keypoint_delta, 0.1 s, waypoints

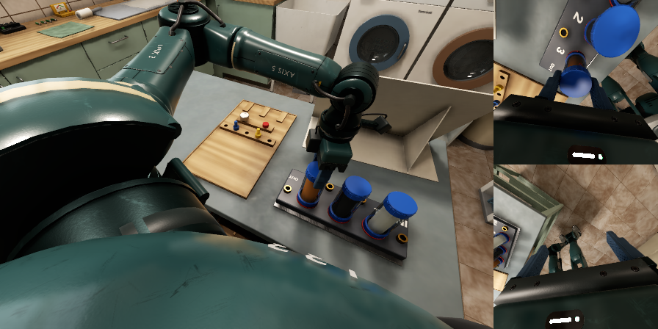R 444 226 -140, 2 100 0, 31 -1 -95, 110. L 164 374 297, -1 100 0, -14 0 -99, 53. Base. Head 50 49. Camera 520, 0 76 65, 100 0 0

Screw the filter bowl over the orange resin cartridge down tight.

R500500500 L501500500498501490500500512 B500500500 E499500
